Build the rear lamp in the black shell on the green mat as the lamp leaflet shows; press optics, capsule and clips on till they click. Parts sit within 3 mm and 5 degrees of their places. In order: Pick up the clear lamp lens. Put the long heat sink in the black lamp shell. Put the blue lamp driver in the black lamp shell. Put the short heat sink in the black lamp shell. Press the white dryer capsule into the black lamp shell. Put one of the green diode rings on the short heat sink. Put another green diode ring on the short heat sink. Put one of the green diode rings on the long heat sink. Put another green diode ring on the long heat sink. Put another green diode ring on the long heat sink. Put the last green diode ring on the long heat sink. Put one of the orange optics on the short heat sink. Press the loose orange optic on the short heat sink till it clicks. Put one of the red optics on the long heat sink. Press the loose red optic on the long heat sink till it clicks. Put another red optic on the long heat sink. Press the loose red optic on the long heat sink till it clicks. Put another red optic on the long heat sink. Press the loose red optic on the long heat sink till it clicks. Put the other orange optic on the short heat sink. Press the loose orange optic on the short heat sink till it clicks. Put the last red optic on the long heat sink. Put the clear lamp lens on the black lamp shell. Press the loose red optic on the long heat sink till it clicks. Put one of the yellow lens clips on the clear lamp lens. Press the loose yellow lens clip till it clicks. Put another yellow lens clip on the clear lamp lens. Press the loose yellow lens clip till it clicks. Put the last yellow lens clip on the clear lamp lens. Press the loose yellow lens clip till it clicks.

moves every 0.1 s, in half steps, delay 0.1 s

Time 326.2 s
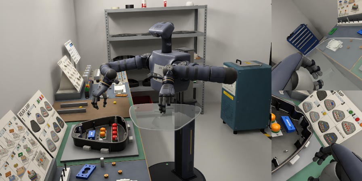C517 R430652679500600500416500446038t515520625i524573625m506573625r490540566l479539559e436609773 L524625577493598482531519593007t516464624i523442625m507442626r490457556l478458551e615592598

R441500594500514500500 L431496536498534501500
R441500594500514500500 L435496532497534503500
R440500592500514500500e520488578 L438498532497534503500
R440498592500514500500e523484575 L440498531498532501500
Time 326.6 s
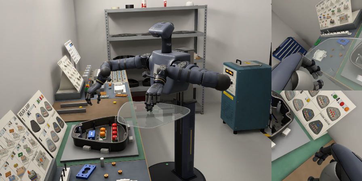C517 R419652696500600499411500454038t515520625i524573625m506573625r490540566l479539559e440608792 L510625583488598483551521584007t515464624i523442625m507442626r490457556l478458551e606598593

R443498587500514500500 L438498530498532501500
R451500577500512500500 L438498530498534501500
R459500562501510502500 L441496530498534501500
R470500547501508502500 L441496530500534503500
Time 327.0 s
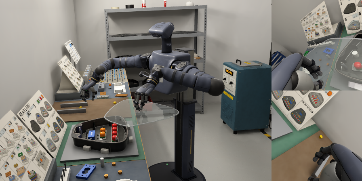C517 R407652714500600500407500463038t515520625i524573625m506573625r490540566l479539559e445606805 L497625590484598485570522568007t515464624i523442625m507442626r490457556l478458551e596603590

R481500530 L438496530500534503500
R492500512500502500500 L437498531498534501500e452516491
L435498532498532501500
L431496533500532503500
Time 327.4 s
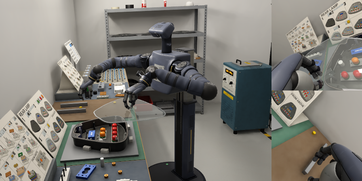C517 R403652719500600500406500465038t515520625i524573625m506573625r490540566l479539559e446606807 L483625596481597489585522549007t515464624i523442625m507442626r490457556l478458551e585608588

L428498536500534503500
L424500537497534503500t503480492i499509496m498511494
R501498502 L422506538497530503500
L422518538500526503500
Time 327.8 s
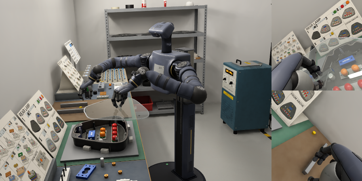C517 R403652719500600500406500465038t515520625i524573625m506573625r490540566l479539559e446606807 L467626604478597493594523526007t516464624i524442625m506442626r490457556l478458551e570613588

L429532535500522503500
L441542530498516501500m500510495
L456550522498512501500
L469552516
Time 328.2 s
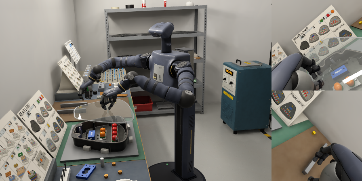C517 R403652719500600500406500465038t515520625i524573625m506573625r490540566l479539559e446606807 L452634611477597496596524512007t516464624i524442625m505443625r490457556l478458551e559619590

L481552511501502502500e491520508
L489548509501502502500e497516505
L494542505e501516504
L497536503t501481492
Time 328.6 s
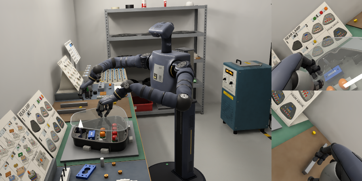C517 R403652719500600500406500465038t515520625i524573625m506573625r490540566l479539559e446606807 L447646613476597497597524509007t516464624i524442625m505443625r490457556l478458551e557623592

L498528501
L501522502
L501512502
L501502502
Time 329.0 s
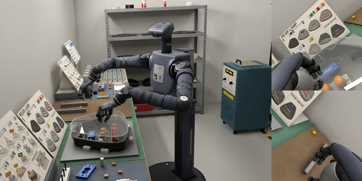C517 R403652719500600500406500465038t515520625i524573625m506573625r490540566l479539559e446606807 L447653613476597497597524509007t516464624i524442625m505443625r490457556l478458551e558625593

hold
hold
hold
hold
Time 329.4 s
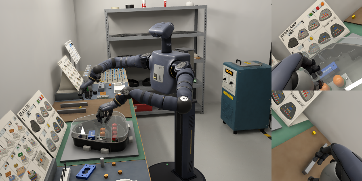C517 R403652719500600500406500465038t515520625i524573625m506573625r490540566l479539559e446606807 L447653613476597497597524509007t516464624i524442625m505443625r490457556l478458551e558626593

R503500500
hold
hold
hold
